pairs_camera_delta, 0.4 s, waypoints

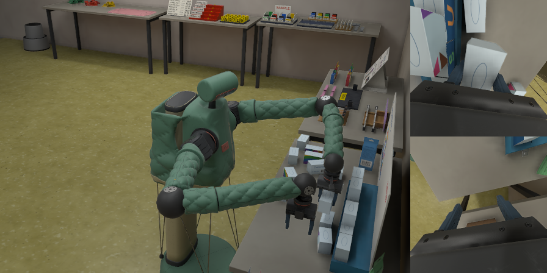R 372 366 1678, -1 89 46, 92 19 -35, 80. L 569 302 1972, -1 88 47, -89 -22 39, 55. Base. Camera 1334, 1 -89 -46

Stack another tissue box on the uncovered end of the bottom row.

R: position x=+1 y=+0 z=+0 rotation rx=+0.0 ry=+0.0 rz=+0.1 | L: position x=-41 y=+36 z=-115 rotation rx=-0.1 ry=-2.6 rz=-1.5 grip=-1 | base forward=+0 left=+0 turn_left=+0.0
